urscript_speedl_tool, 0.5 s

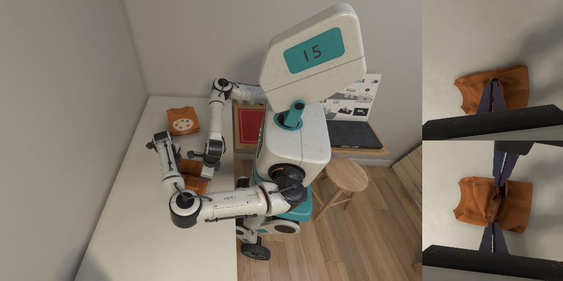R -22 825 453, -17 98 5, 19 -2 98, 4. L -150 826 478, 11 99 0, 19 -2 98, 4. Base. Camera 1675, 1 77 64, 100 -1 0

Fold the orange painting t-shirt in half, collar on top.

speedl(in_tool([0.011, 0.045, 0.003, -0.02, 0.00, 0.13]), a=5) # right
rq_move(251) # right
speedl(in_tool([0.010, 0.063, -0.001, 0.00, 0.00, 0.12]), a=5) # left
rq_move(253) # left
set_base([0.000, 0.000, 0.157])
